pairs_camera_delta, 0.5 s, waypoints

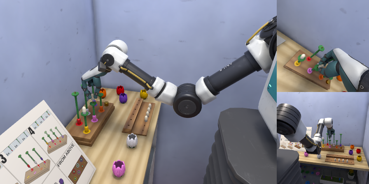R -190 14 870, -3 88 48, -97 -13 19, 7, tips 15 36 125, 24 56 126, 6 59 125, -10 41 61, -22 40 55. Base. Camera 597, 3 -88 -48

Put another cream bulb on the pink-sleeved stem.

position x=-1 y=+11 z=+5 grip=-7 thumb thumb_x=+1 thumb_y=+5 thumb_z=-1 index index_x=+0 index_y=-2 index_z=-1 middle middle_x=+0 middle_y=-1 middle_z=-1 ring ring_x=+0 ring_y=+0 ring_z=+0 little little_x=+0 little_y=+0 little_z=+0 | base forward=+0 left=+0 turn_left=+0.0
